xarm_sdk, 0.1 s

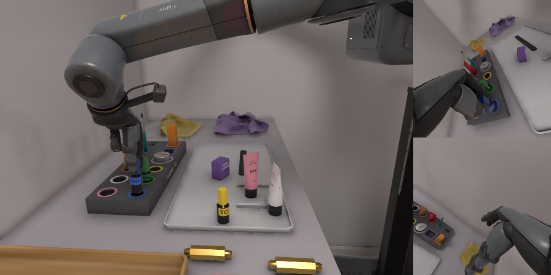R 602 -69 1176, 0 0 -100, 100 0 0, 96, tips 17 -13 122, 29 106 123, 6 107 125, -18 107 121. L 653 338 886, -2 0 -100, -25 97 1, 7, tips 16 -33 123, 25 -59 125, 6 -55 124, -14 -42 56. Camera 428 842 1108, 14 -94 -31, -99 -13 -4
right.set_servo_cartesian([602.0, -68.8, 1176.2, 180.0, 0.0, 90.0])
right.set_gripper_position(850)
right.move_thumb(16.8, -12.7, 121.9)
right.move_index(29.1, 105.9, 123.5)
right.move_middle(5.6, 107.0, 124.6)
right.move_ring(-18.0, 106.8, 121.1)
left.set_servo_cartesian([652.8, 337.8, 886.4, 179.5, -0.9, -165.4])
left.set_gripper_position(65)
left.move_thumb(16.2, -33.2, 123.4)
left.move_index(24.6, -59.3, 125.1)
left.move_middle(5.6, -54.7, 124.0)
left.move_ring(-13.5, -42.5, 56.3)

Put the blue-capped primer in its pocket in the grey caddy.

right.set_servo_cartesian([602.7, -69.2, 1175.8, 180.0, 0.0, 90.0])
left.set_servo_cartesian([659.6, 330.3, 879.1, 179.7, -2.6, -165.5])
left.set_gripper_position(0)
left.move_thumb(17.7, -41.6, 121.0)
left.move_index(23.6, -51.4, 122.1)
left.move_middle(5.6, -52.5, 122.9)
left.move_ring(-13.3, -42.0, 56.3)
